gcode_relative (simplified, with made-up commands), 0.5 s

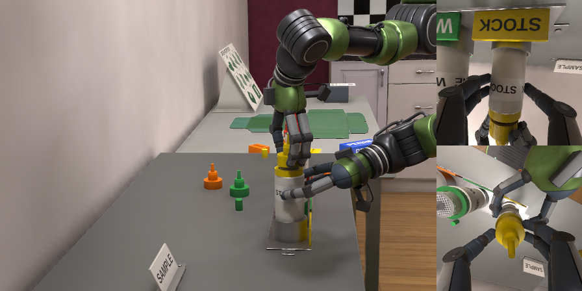R 445 115 167, -2 3 -100, -48 87 3, 41, tips 0 -30 145, 12 29 146, -12 29 147. L 437 122 102, 91 -16 -37, 18 98 0, 50, tips 0 31 145, 12 -36 147, -12 -37 147. Base. Camera 394 1327 483, 15 -96 -23, -99 -14 -3

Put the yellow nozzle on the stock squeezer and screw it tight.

T1 G91 G1 X0.0 Y1.6 Z0.1 A0.2 B0.2 C59.9 S49.6
T1 M100 (thumb) 0.0 -3.3 0.2
T1 M100 (index) 0.0 3.1 0.2
T1 M100 (middle) 0.0 3.2 0.2
T2 G91 G1 X0.5 Y-0.2 Z0.2 A0.0 B0.2 C-7.0 S35.2
T2 M100 (middle) 0.0 1.0 0.2
